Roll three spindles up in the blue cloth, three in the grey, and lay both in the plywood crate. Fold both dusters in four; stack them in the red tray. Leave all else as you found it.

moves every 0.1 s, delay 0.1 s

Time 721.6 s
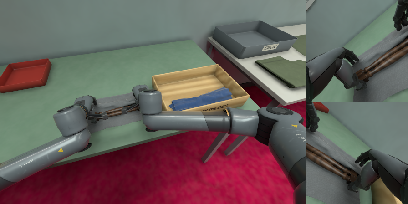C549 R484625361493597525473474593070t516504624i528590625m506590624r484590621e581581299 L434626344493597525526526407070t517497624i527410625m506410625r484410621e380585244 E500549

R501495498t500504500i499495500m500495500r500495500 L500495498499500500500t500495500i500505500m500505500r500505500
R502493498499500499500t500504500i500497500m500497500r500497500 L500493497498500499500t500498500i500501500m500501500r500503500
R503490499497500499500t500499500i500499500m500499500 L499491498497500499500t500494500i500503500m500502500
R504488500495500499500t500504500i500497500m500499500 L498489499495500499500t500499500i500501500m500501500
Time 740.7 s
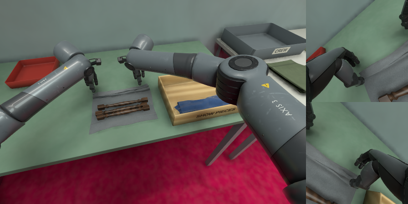C549 R482617392504599484475517595046t517516623i526578625m506578625r485578621e550552311 L429617378504598483524482404046t516485624i526422625m506422625r485422621e394579281 E500549

R521500498499504500500 L519500504500503500500e507499508 B503500521
R522500498500504500500 L521500504501504500500e508498510 B504500521
R524500497500504500500 L523500505501504500500 B504500522
R526500497500504500500 L525499505500504500500 B504500523
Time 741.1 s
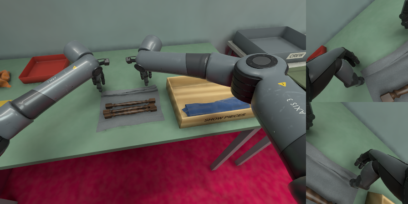C549 R492617391503599483481517597046t517516623i526578625m506578625r485578621e559551311 L437617380503599483519483403046t516485624i526422625m506422625r485422621e397579284 E500549

R526500497500504500500 L525500504500504500500 B504500523
R526500496499504500500e522494497 L525500505500504500500e507501505 B504500523
R526500496499505500500 L525500504500505500500e513502510 B503500522
R526499496500505500500 L525499504500505500500e514502510 B503500520
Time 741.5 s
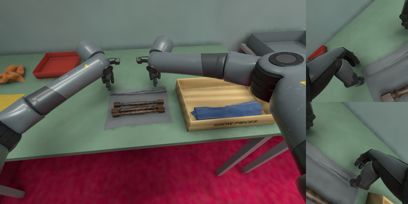C549 R503617389502599483487517598046t517516623i526578625m506578625r485578621e569549309 L448617382502599483513483402046t516485624i526422625m506422625r485422621e402579289 E500549

R526499495500504500500 L525500503500504500500 B503500519
R525500495499504500500 L524500503500504500500 B503500517
R522500496499503500500 L522500503500504500500 B503500515
R520500496500503499500 L519500503500503500500 B502500513
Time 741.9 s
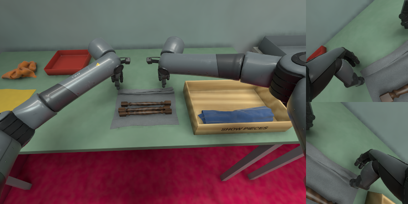C549 R514617387500599483494517598046t517516623i526578625m506578625r485578621e578548307 L458617383501598483506483402046t516485624i526422625m506422625r485422621e408580293 E500549

R518500496500503499500 L517500502500503500500 B502500511
R515500496500503500500 L515499501 B502500508
R512500498 L512499502501502499500 B501500505
R510500499500501500500 L510500502
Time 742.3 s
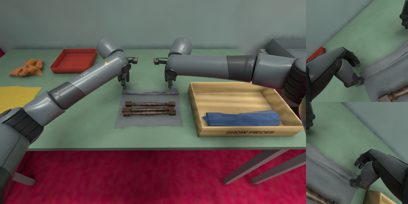C549 R521617386500599483498517599046t517516623i526578625m506578625r485578621e584547305 L466617385500598483502483402046t516485624i526422625m506422625r485422621e412580296 E500549

R508500498500501500500 L508500501500501500500
R506499499 L506499500500501500500
R505500500499501500500 L504500500500501500500
R502500500
